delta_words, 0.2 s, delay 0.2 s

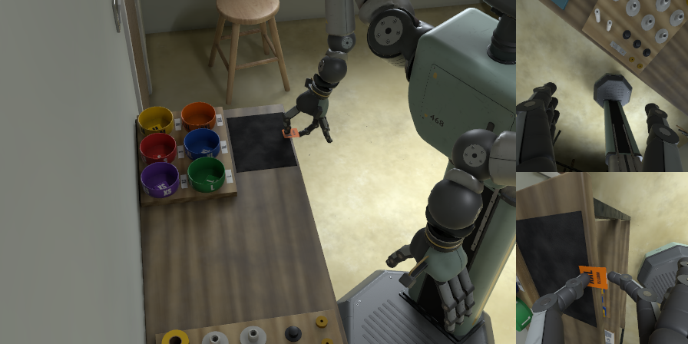R 114 1345 1375, -37 92 -7, 91 38 16, 25, tips 0 -27 145, 23 103 129, 0 16 147, -23 100 132. L 292 989 623, 0 100 0, -65 0 76, 126, tips 0 76 145, 23 -74 147, 0 -74 147, -23 -74 147. Base. Camera 2172, 0 74 67, 100 0 0

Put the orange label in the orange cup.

R left 3 tipaway 1 tipright 2 close 7t500500500m500492500r500503497 L right 0 tipaway 0 B500500500
